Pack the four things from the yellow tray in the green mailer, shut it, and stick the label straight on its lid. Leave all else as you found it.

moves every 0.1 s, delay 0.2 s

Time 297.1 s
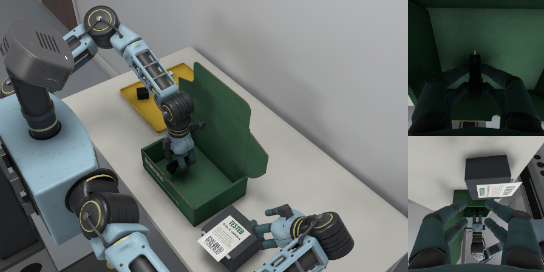C546 R538712387459572556420500441029t519477631i519523631m481523631r481477631e496686318 L484740456499600500560500420014t519514630i519484630m481482631r481518631e433656506

hold
hold
Lt500489496m500520492
hold
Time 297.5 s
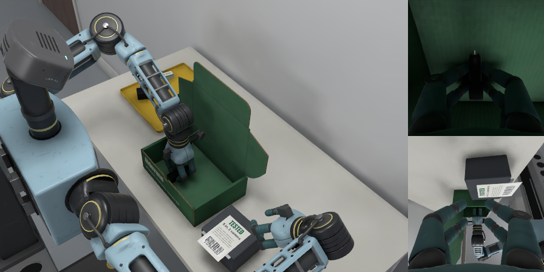C546 R538712387459572556420500441029t519477631i519523631m481523631r481477631e496686318 L484748456500600500560500420014t519514630i519483630m481482631r481518631e435660505

hold
Lt500495498i500510497m500510497r500491497
Lt500499500i500499500m500499500r500499500
Lt500502500i500498500m500498500r500502500
Lt500504500i500496500m500496500r500504500
Lt500509500i500494500m500494500r500507500
Lt500508500i500494500
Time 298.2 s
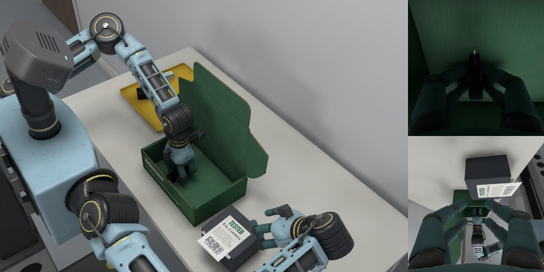C546 R538712387459572556420500440029t519477631i519523631m481523631r481477631e496686318 L484748456500600500560500420018t519516631i519481631m481479631r481520631e435660505

Li500497500m500498500r500502500
Li500499500
L499494500
L499483500
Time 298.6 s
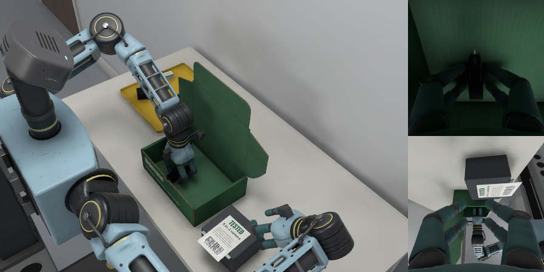C546 R538712387459572556420500440029t519477631i519523631m481523631r481477631e496686318 L484748456500600500560500420032t519524631i519476631m481475631r481526631e435660505

L499467500e492483500
L498452500
L495443504
L490440510
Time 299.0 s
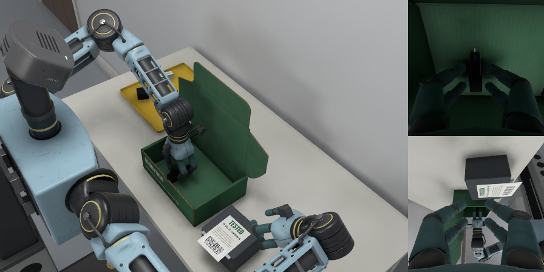C546 R538712387459572556420500440029t519477631i519523631m481523631r481477631e496686318 L484742456500600500560500420032t519524631i519476631m481475631r481525631e434657505

L481451522
L471468536500499501500
L462485548
L458494553500499501500e448499536
